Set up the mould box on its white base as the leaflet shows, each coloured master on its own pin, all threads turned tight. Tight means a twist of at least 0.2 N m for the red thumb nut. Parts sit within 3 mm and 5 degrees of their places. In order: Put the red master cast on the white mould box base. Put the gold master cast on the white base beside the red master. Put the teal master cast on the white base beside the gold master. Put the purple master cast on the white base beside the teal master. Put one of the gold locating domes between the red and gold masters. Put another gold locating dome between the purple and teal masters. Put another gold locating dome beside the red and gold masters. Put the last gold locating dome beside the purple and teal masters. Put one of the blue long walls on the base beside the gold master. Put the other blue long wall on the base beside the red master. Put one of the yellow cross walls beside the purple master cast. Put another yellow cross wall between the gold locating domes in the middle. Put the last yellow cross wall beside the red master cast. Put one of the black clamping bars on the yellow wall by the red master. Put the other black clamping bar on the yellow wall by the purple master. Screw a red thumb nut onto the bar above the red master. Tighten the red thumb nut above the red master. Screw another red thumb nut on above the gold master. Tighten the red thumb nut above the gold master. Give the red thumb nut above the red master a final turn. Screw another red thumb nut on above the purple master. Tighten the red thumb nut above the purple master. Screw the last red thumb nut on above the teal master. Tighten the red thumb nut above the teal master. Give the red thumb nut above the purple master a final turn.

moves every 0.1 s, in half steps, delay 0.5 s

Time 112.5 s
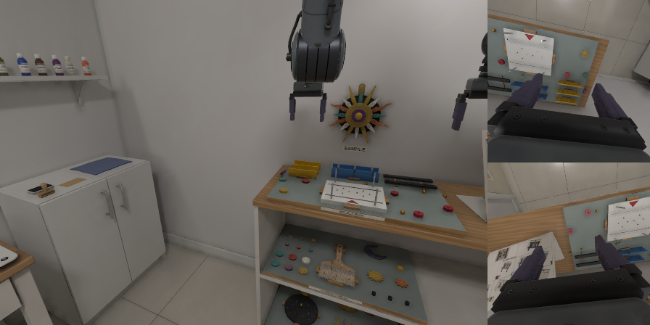C520 R655541409500600500410500544094e641496320 L554540468500600500410500544094e533493380

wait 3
Le508500498
hold
Le510500500
hold
Le510496504
R506502494500502500460 L500500496500498500500
R518504486500504500460 L504500488500496500500
R536508470500506500460 L508500478500496500500
R556512452500510500500 L510500474500494500500
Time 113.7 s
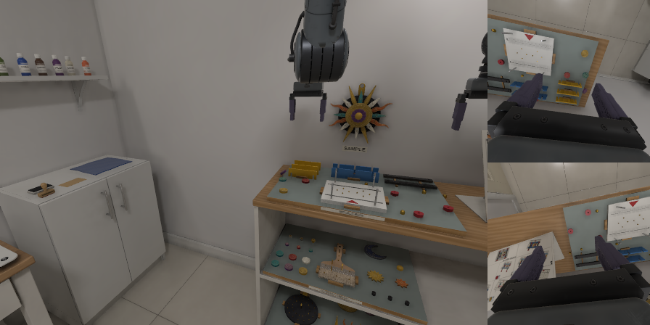C520 R655541409500600500410500544094e641496320 L554540468500600500410500544094e535493380

R570516442500512500500 L512500468500490500500e512508474
R576516438500514500466 L516500458500488500500
R576516436500514500500 L518500450500486500500
R576518434498514498500 L518500446498484500500
R576518436498514498500 L520500446498484500500
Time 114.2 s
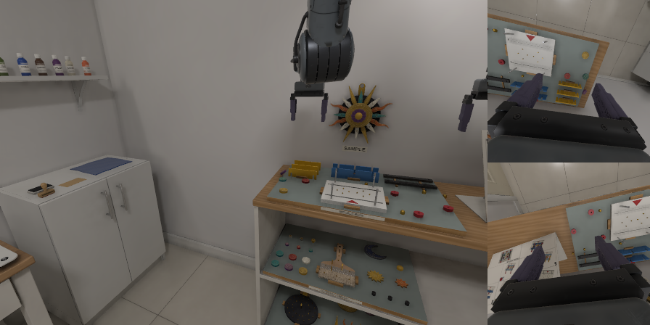C520 R659542405500600500411500546094e642496317 L555540465500600500409500542094e536494378

R578516438500514500500 L520500448500484500500
R574516436500514500500 L520500446500484500500
R574516436500514498500 L520500446500484500500
R576516436500514498500 L520500446500486500500
R576516436500514500500 L518500446498486500500
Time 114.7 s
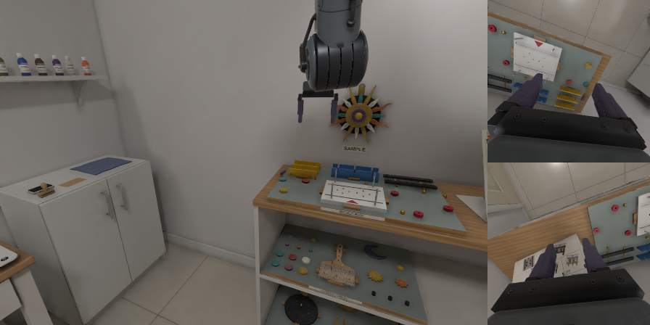C520 R679547388500600500418500557050e642498306 L559540453500600500405500530094e538496367

R576516438500514500500 L518500446498484500500
R578516438500514498500 L520500448500484500500
R576516436498514498500 L520500448500486500500
R574518436498514500500 L518500448500486498500
R576516438500514500500 L516500454500486498500
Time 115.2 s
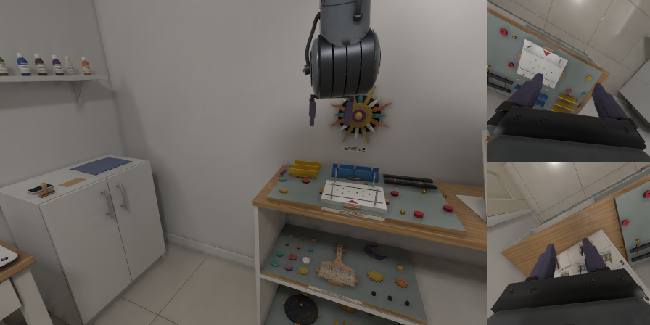C520 R701551370500600500427500568050e642499300 L565539438500600501401500515094e536499354

R574514438500514498500 L512500464500490500500
R562512450500512498500 L510500474500492500500
R542510466500508500500 L508500480498494500500
R524504480 L506500486498496500500
L502500494
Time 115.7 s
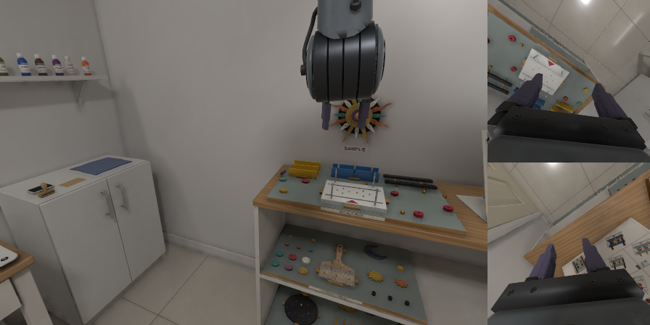C520 R722556352500600500437500577050e647499301 L570539423500600500400500501094e531499343

hold
L500500500
hold
B500501501
B502506503
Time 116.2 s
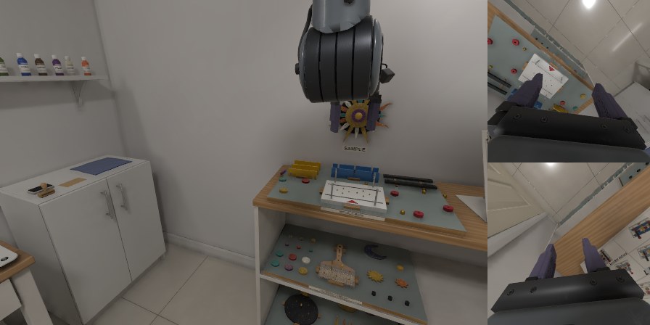C520 R736559340499600500444499583050e654497302 L572539416500600500400500493094e528499339

B504513506
R498502504 B506520509
B508526513
B510531516
B512537518
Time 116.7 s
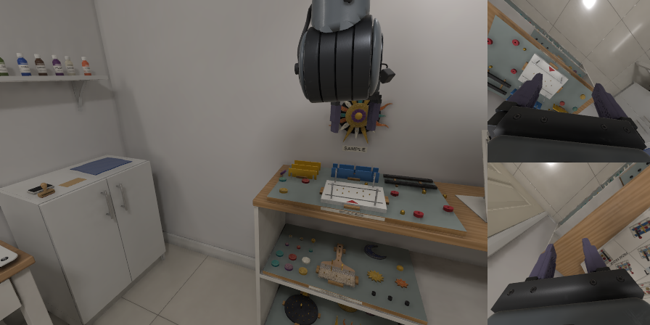C520 R736559340500600500444500583050e654497302 L572539416500600500400500493094e528499338

B513543521
B514548523
B516552526
B517556528
B518560529
